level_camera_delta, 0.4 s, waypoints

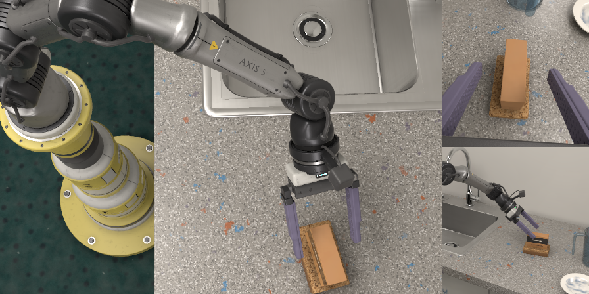R 164 810 92, 19 65 -73, -97 0 -26, 80. Camera 915, 0 96 29, 100 0 0

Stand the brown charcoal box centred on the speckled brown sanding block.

R494458527500500500500
